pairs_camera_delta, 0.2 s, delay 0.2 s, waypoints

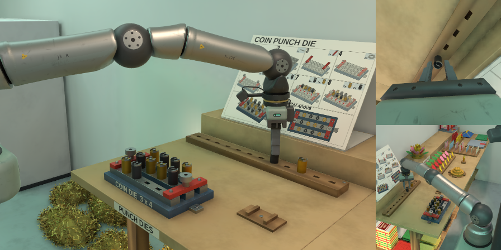R 234 61 981, 5 96 29, 16 -29 94, 30. Base. Camera 405, 1 -96 -29

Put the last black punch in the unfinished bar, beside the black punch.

position x=+0 y=+10 z=+3 | base forward=+0 left=+0 turn_left=+0.0
